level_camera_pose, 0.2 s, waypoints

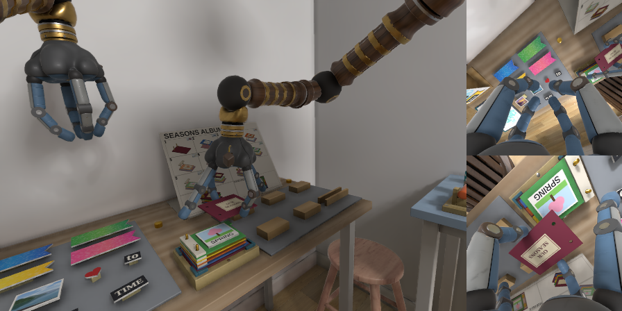R -31 233 545, -13 99 1, -67 -10 73, 93, tips 0 -56 179, 136 0 166, 0 56 178, -139 0 164. L -337 13 485, 0 100 6, 71 -4 70, 34, tips 0 27 179, 27 0 179, 0 -27 179, -27 0 179. Base. Camera 1125, -2 19 98, 100 8 0
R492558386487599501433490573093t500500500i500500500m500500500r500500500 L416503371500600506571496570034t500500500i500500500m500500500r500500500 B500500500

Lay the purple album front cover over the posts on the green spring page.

R488557375490599501437493577078t500502499i505500495m500498499r498500499
